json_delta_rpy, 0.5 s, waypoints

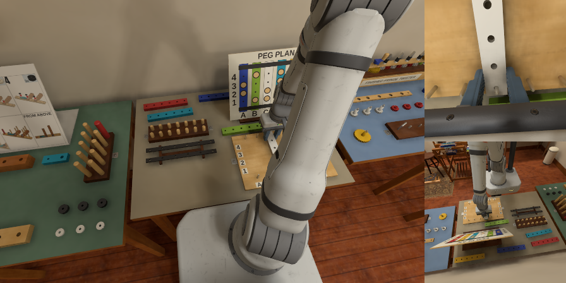R 410 -161 17, -1 0 -100, 1 100 0, 29. Base. Camera -7 138 675, 55 -9 -83, -16 -99 0

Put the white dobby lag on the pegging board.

{"arm": {"position": {"x": 0.0, "y": -1.0, "z": 0.2}, "rotation": {"roll": 0.0, "pitch": 0.1, "yaw": 0.0}, "grip": 0.40}}
